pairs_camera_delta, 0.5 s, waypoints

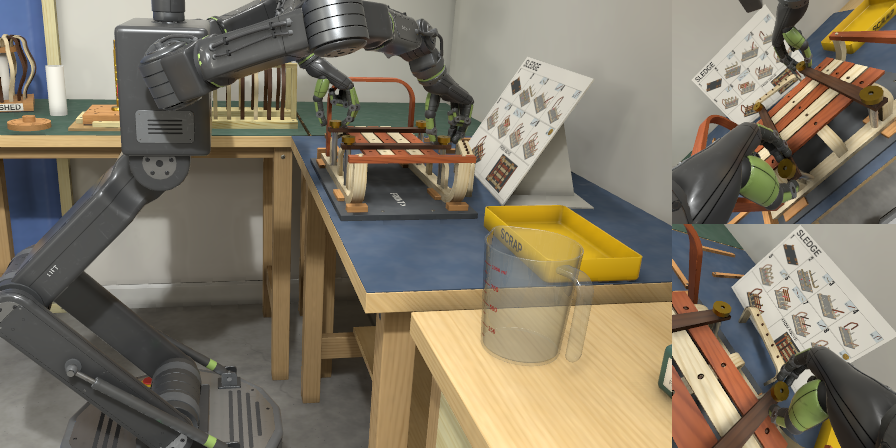R 222 -179 1445, -4 95 32, 85 -14 51, 33, tips 15 23 124, 23 71 125, 6 71 126, -10 40 66, -21 40 59. L -3 -231 1566, -3 95 32, -100 -2 -4, 32, tips 15 -23 124, 24 -70 125, 7 -71 125, -10 -41 64, -22 -40 58. Base. Camera 1264, 4 -94 -33

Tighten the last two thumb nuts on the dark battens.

R: position x=+2 y=+0 z=-1 rotation rx=+1.8 ry=-44.2 rz=-14.8 thumb thumb_x=+0 thumb_y=+0 thumb_z=+0 index index_x=+0 index_y=+0 index_z=+0 middle middle_x=+0 middle_y=-1 middle_z=+0 ring ring_x=+0 ring_y=+0 ring_z=+0 little little_x=+0 little_y=+0 little_z=+0 | L: position x=+1 y=+0 z=-1 rotation rx=+2.0 ry=-44.7 rz=-15.2 grip=-1 thumb thumb_x=+0 thumb_y=-1 thumb_z=+0 index index_x=+0 index_y=+0 index_z=+0 middle middle_x=+0 middle_y=+1 middle_z=+0 ring ring_x=+0 ring_y=+1 ring_z=+2 little little_x=+1 little_y=+1 little_z=+2 | base forward=+0 left=+0 turn_left=+0.0
